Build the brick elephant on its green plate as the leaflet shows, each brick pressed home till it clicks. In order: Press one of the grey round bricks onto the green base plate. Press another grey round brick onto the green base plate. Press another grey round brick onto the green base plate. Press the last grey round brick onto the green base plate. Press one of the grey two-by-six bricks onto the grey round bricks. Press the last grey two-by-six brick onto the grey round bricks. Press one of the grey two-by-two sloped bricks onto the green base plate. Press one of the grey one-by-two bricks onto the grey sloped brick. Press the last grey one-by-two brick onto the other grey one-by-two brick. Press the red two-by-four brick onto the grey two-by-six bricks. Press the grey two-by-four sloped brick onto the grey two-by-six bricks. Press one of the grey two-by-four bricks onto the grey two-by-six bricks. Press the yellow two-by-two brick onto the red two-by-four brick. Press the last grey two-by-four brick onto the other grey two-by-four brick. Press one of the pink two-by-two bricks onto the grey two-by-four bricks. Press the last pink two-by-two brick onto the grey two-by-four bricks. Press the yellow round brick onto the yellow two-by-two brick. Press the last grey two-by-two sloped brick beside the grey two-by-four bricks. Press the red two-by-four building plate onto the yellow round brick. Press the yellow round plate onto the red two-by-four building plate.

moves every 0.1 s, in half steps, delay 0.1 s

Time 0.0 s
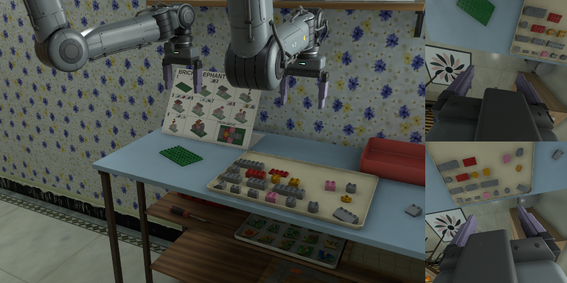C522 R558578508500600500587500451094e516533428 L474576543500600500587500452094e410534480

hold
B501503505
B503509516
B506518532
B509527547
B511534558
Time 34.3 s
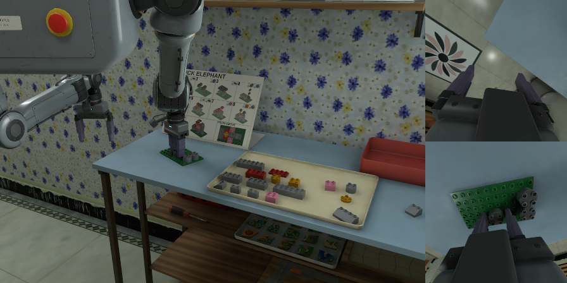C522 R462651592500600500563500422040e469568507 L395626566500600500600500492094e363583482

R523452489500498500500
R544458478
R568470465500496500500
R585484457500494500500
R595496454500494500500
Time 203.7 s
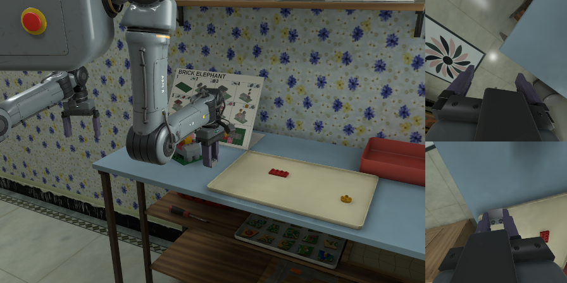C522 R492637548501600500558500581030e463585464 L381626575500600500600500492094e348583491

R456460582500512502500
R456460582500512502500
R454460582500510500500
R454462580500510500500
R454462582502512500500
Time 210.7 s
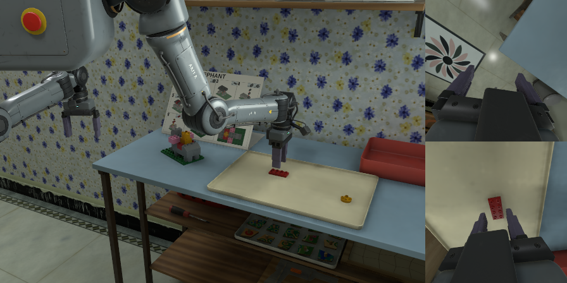C522 R553645552500600500549500587044e492577488 L381626575500600500600500492094e348583491

hold
hold
R500516500
R500530500
R500534500
R500530500
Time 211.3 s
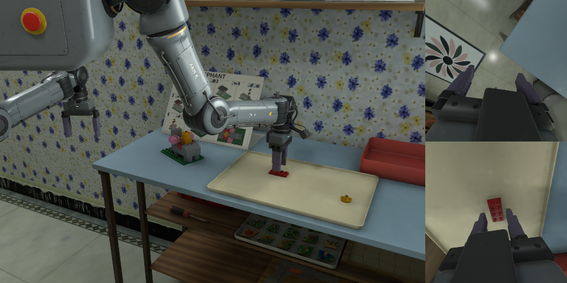C522 R553649552500600500549500587044e493577488 L381626575500600500600500492094e348583491

R500522500
R500514500
hold
hold
R500500502500500500460
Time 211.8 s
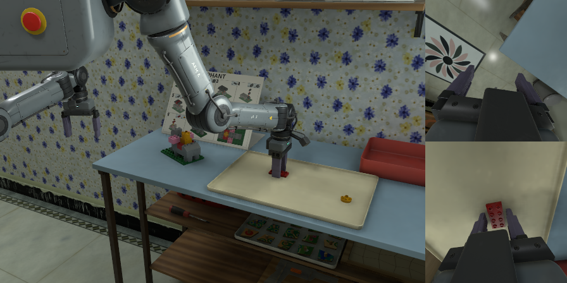C522 R553654552500600500549500587044e494576488 L381626575500600500600500492094e348583491

R500500500500500500460
R500500500500500500460
R500500500500500500462
hold
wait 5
R492482503500504500500
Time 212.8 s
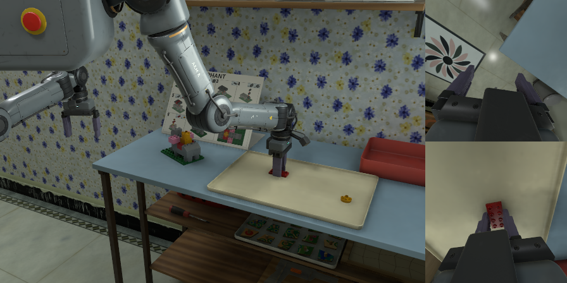C522 R553654552500600500549500587030e494576488 L381626575500600500600500492094e348583491

R483466506500510500500
R464458517500524500500
R443458525500540500500
R426462533498550500500
R418466536498556502500
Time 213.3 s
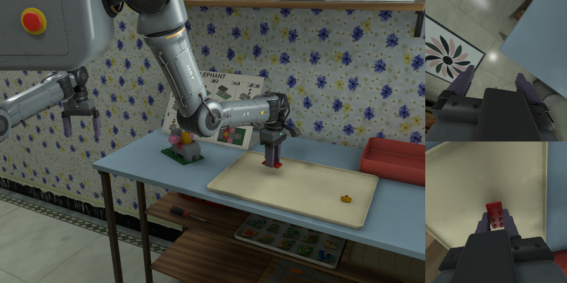C522 R543644557501600500568499573030e485579487 L381626575500600500600500492094e348583491

R416468541500558502500
R414470541500558500500
R414472539500558500500
R414472539500558500500
R414472539500558500500
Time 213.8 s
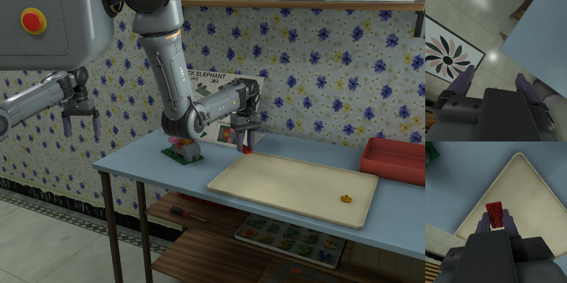C522 R517635569500600500598500521030e477581488 L381626575500600500600500492094e348583491

R416472539500560500500
R416472539500560502500
R416472539500558502500
R414470539500558500500
R414472541500558500500
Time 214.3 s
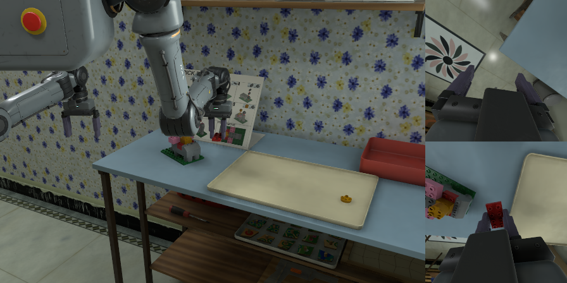C522 R496627579500600500595500470030e475580493 L381626575500600500600500492094e348583491

R416476539500558502500e486490534
R420480536500556502500e482488532
R431490531500548500500e482488532
R447504525500538500500e481490527
R466516516500524500500e480494517
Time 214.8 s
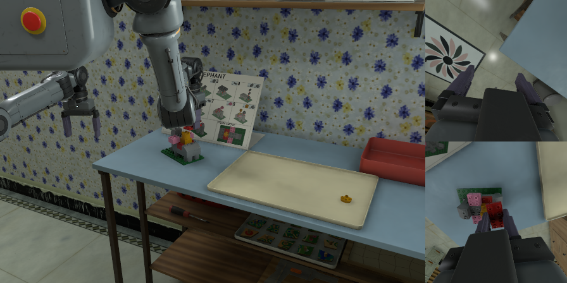C522 R474623589500600500566500425030e471576501 L381626575500600500600500492094e348583491

R481520508500512500500e483498508
R494514503
hold
R500500500
hold
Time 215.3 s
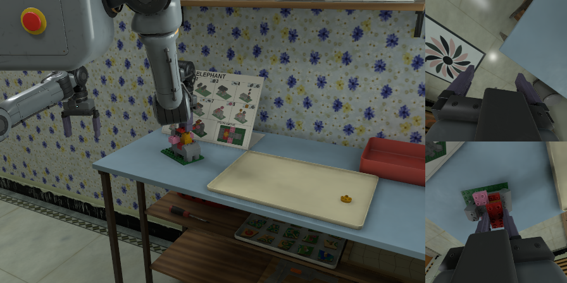C522 R471626590500600500562500422030e469576502 L381626575500600500600500492094e348583491

R500502500
R500506500
R500510500
R500508500
R500506500
hold
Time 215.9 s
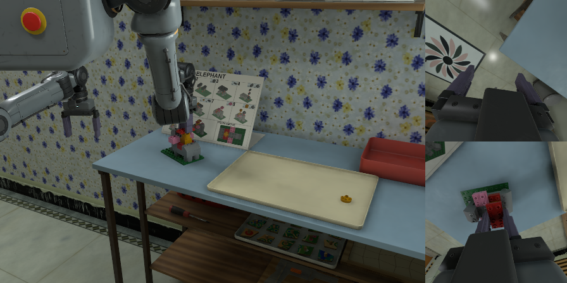C522 R471628590500600500562500422030e468576502 L381626575500600500600500492094e348583491

hold
hold
R500502500
R500504500
R500506500
R500506500
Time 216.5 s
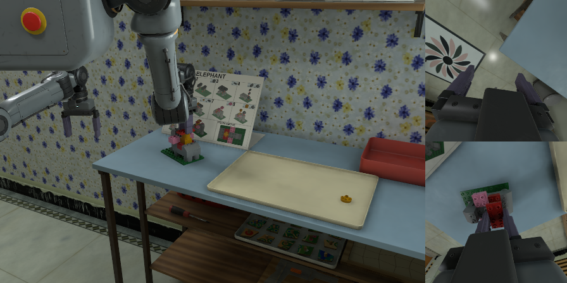C522 R471628590500600500562500422030e468576502 L381626575500600500600500492094e348583491

R500510500
R500514498
R500516496
R499518494
hold
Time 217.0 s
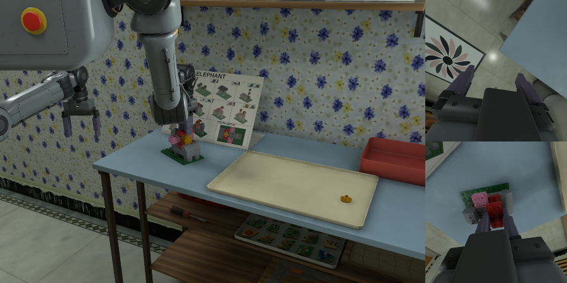C522 R471629590500600500562500422030e467576502 L381626575500600500600500492094e348583491

hold
R500510496
R500504500500500500510
R500502500
hold
hold
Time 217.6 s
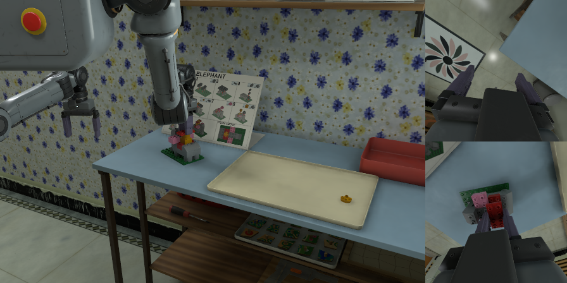C522 R471629590500600500562500422034e468576502 L381626575500600500600500492094e348583491

hold
hold
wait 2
R502480500
R505462495500500500503
R525460487500502500500
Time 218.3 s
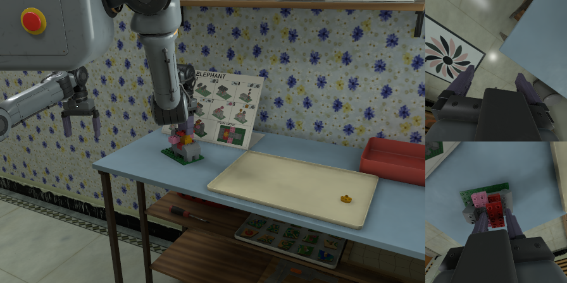C522 R471626590500600500562500422040e470576502 L381626575500600500600500492094e348583491

R541468473
R561484458498504500500
R574498450498506500500
R582510447500506500500
R584514445500506500500
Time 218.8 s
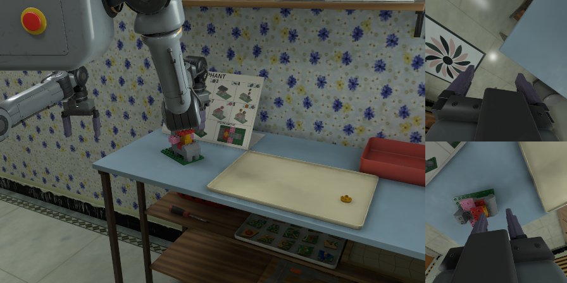C522 R487621580500600500559500420043e478579492 L381626575500600500600500492094e348583491

R584516445500506500500
R584516445500506500500
R584518445500506500500
R584516445500506500500
R584516445500506500500
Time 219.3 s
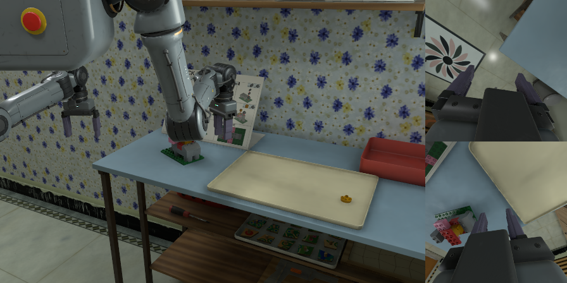C522 R510626565500600500555501416043e480582482 L381626575500600500600500492094e348583491

R584516445500506498500
R584516445498506498500
R584516445498506500500
R584516447500506500500
R584516445500506498500
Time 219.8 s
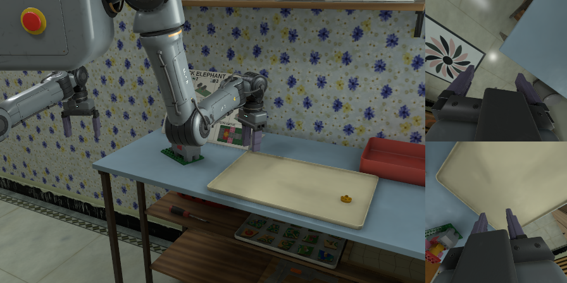C522 R536631548499600500549500413043e482582478 L381626575500600500600500492094e348583491

R584516445500508498500
R584516445500506498500
R584514445500506500500
R584516445500506500500
R584516447500506498500
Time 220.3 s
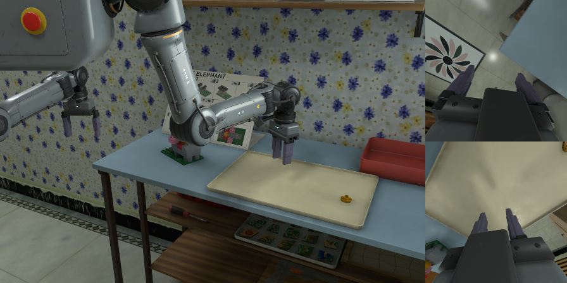C522 R557635534499600500544501410043e487580481 L381626575500600500600500492094e348583491

R584514445500506498500
R584514445500506500500
R584516445500506500500
R584516445500506498500
R580516448498506498500
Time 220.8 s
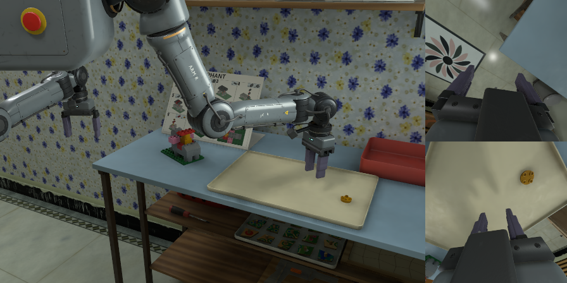C522 R582640517500600500539501408043e500575484 L381626575500600500600500492094e348583491

R573516453500506498500
R560516460500504498500
R541520473500502500500
R524520485500502500500
R511510493
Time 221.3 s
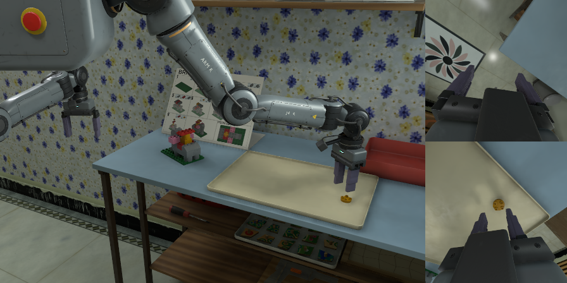C522 R596644508499600500535500407043e513567485 L381626574500600500600500492094e348583491

hold
R500500500
hold
R500502500
R500516500
R500530500
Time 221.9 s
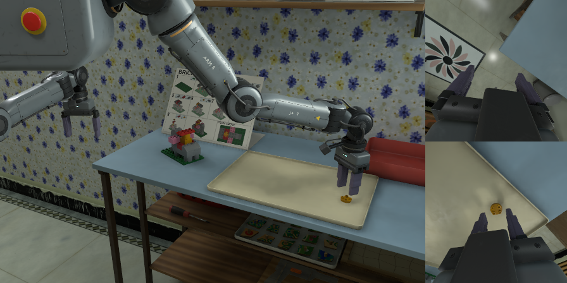C522 R597646507500600500535500406043e513567485 L381626575500600500600500492094e348583491

R500532502
R500530500
R500522500
R502514500
hold
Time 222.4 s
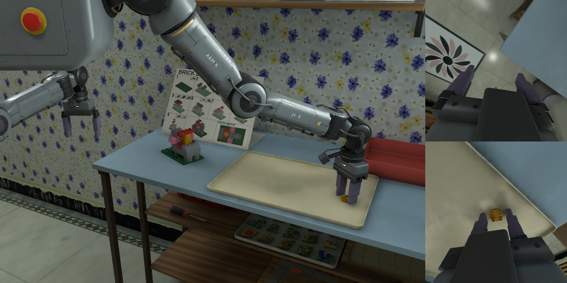C522 R597654507500600500535500406043e517564486 L381626575500600500600500492094e348583491

hold
hold
R498500500500500500460
R500500500500500500460
R500500500500500500460
R500500500500500500460
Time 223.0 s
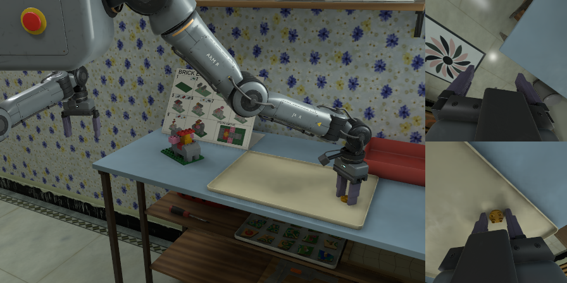C522 R597654507500600500535500406031e517564486 L381626575500600500600500492094e348583491

hold
hold
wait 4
R494482503
R483462510
R459458527500498500500
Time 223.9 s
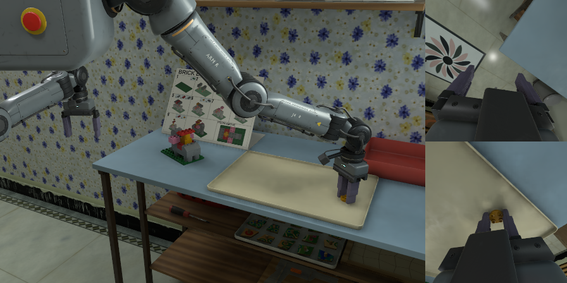C522 R596650508500600500535500406030e513567486 L381626574500600500600500492094e348583491

R437460542500496500500
R422468552500494500500
R414476555500494502500
R410480558500494502500
R411482560500492500500
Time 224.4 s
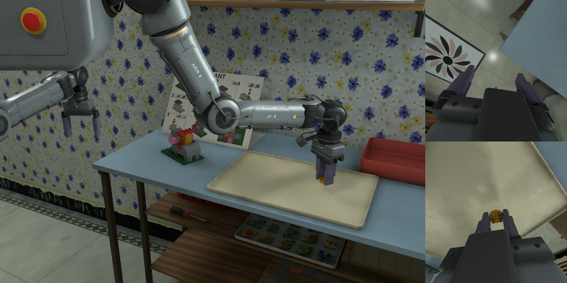C522 R577642520500600500539500408030e494577484 L381626575500600500600500492094e348583491

R413484559500492500500
R412484557500494502500
R412484557500494502500
R412482557500494502500
R412482557500494500500
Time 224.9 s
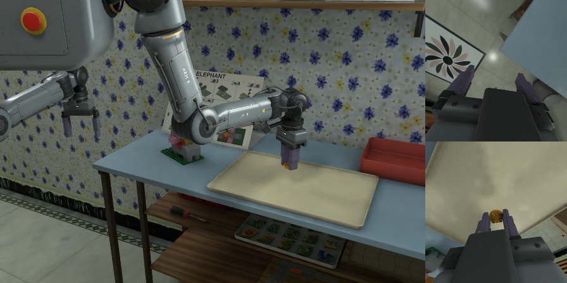C522 R553637537500600500545500411030e483581480 L381626575500600500600500492094e348583491

R412484557500494500500
R414484557500494502500
R414482557500494502500
R414482557500494500500
R412484557500494500500
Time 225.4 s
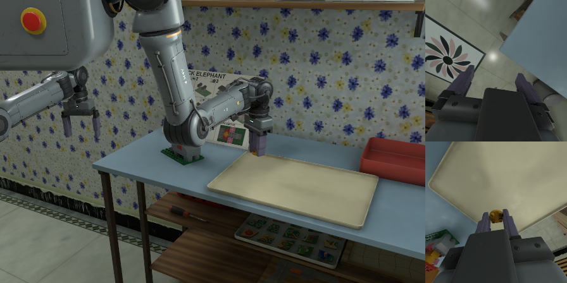C522 R526631554501600500550499414030e480582479 L381626575500600500600500492094e348583491

R412482557500492502500e501496522
R412482557500492502500
R414482557500494500500
R412482557500494500500
R414482557500494502500
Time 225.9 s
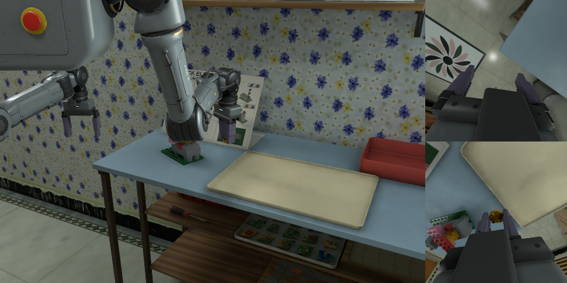C522 R504627568501600499555499417030e480581486 L381626575500600500600500492094e348583491

R414482557500494502500
R412484557500494500500
R414484557502494500500
R422490550502494502500
R435498542500494502500
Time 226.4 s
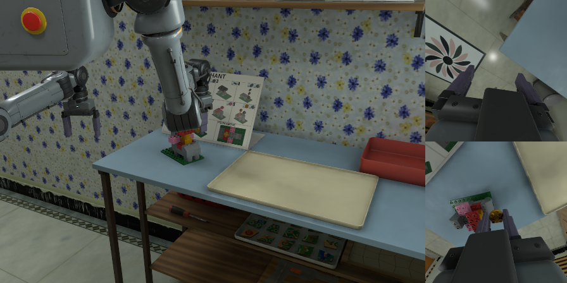C522 R480623584500600500560500420030e474577499 L381626575500600500600500492094e348583491

R453506530
R472512520500498500500
R489512507
hold
R500500500
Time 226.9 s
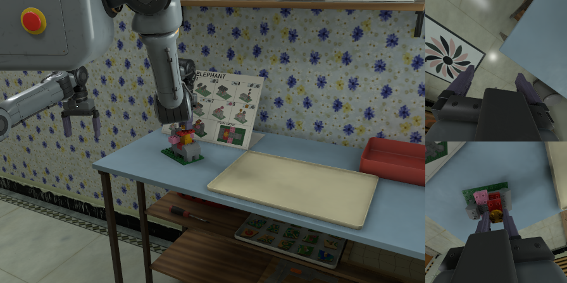C522 R471625590500600500562500422030e469576503 L381626575500600500600500492094e348583491

hold
hold
R500504500
R502508500500498500500
R502510500
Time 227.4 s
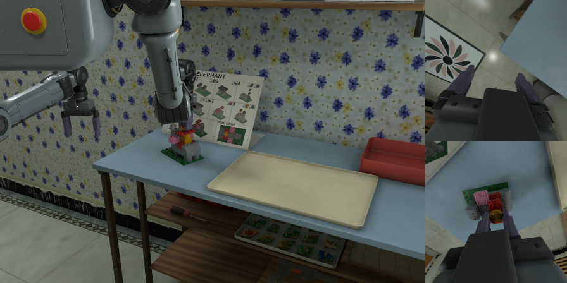C522 R471626590500600500563500422030e469576503 L381626575500600500600500492094e348583491

R500510500
R500508500
R500506500
R500508498
R500514496
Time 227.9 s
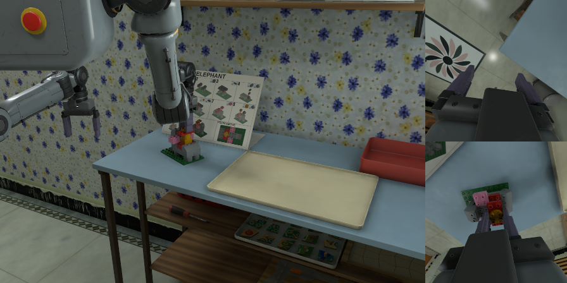C522 R471627590500600500563500422030e468576503 L381626575500600500600500492094e348583491

R501518494
R501520494
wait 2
R500510496
R500504498500500500510
R500502500
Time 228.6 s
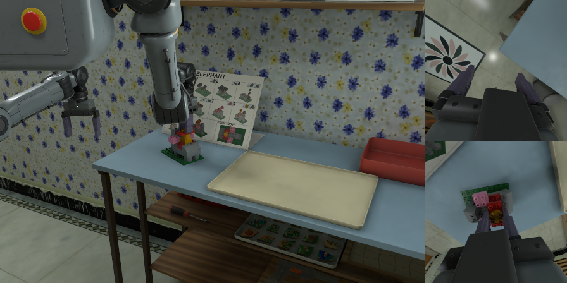C522 R471628590500600500563500422030e468576503 L381626575500600500600500492094e348583491

hold
hold
hold
hold
R502482498
R505462495500502500540
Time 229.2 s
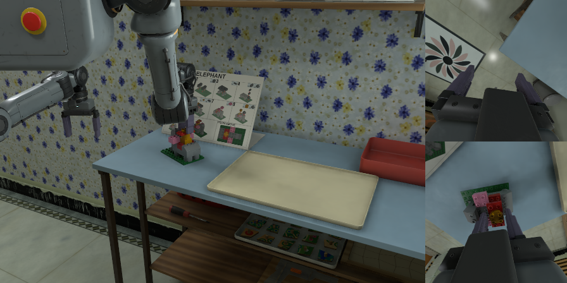C522 R472625590500600500563500422040e469576503 L381626575500600500600500492094e348583491

R516456482500504498540
R526460467500508500540
R542470446500514500540
R554480433498518500540
R559492426498518500540
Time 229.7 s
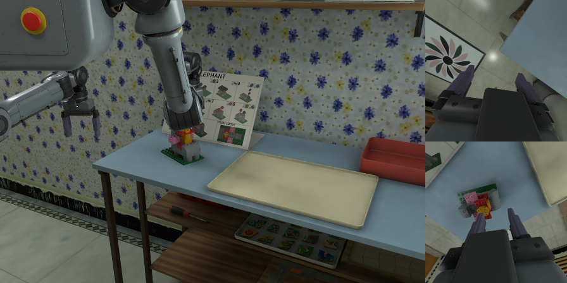C522 R480617579500600500555500416066e480579493 L381626575500600500600500492094e348583491

R559498426500518500528
R552504433500516500500
R543508444498514500500
R532512462498510500500e516502468
R521514477500506500500
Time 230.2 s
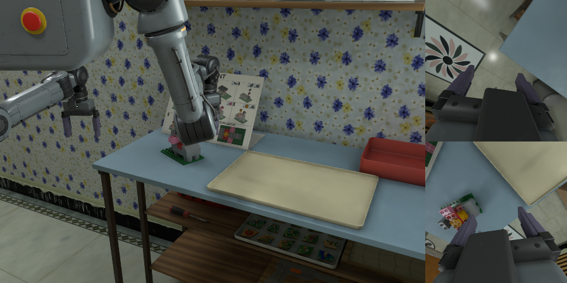C522 R494618562500600500542500409094e486581479 L381626574500600500600500492094e348583491

R509508491
hold
R500500500
hold
hold
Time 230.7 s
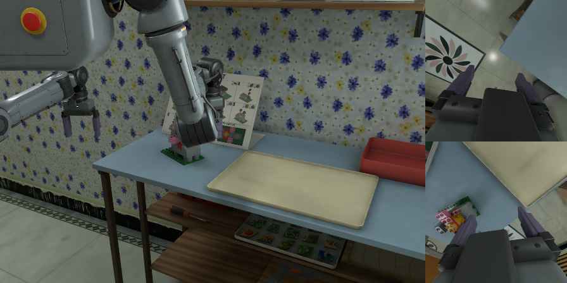C522 R495619561500600500542500409094e486581477 L381626575500600500600500492094e348583491

hold
hold
hold
hold
hold
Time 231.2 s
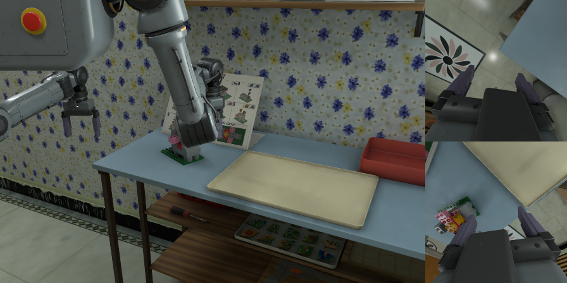C522 R495619561500600500542500409094e486581477 L381626575500600500600500492094e348583491

hold
hold
hold
hold
hold
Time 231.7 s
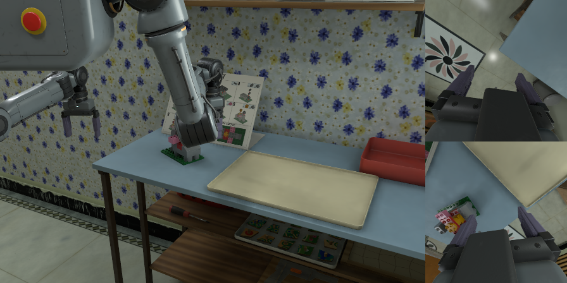C522 R495619561500600500542500409094e486581477 L381626575500600500600500492094e348583491

done
